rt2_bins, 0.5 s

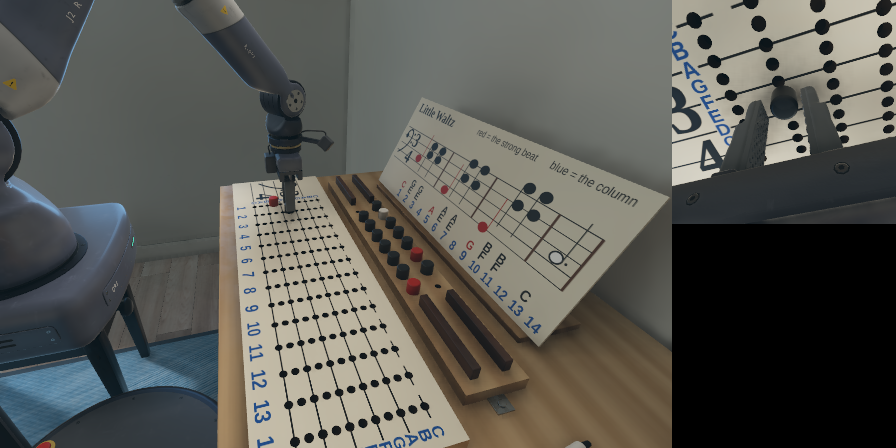R 463 227 25, 0 0 -100, -2 -100 0, 30. Base. Camera 359 -481 383, 25 83 -50, 96 -28 1

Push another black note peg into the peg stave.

0 182 116 148 128 128 128 186 128 128 128
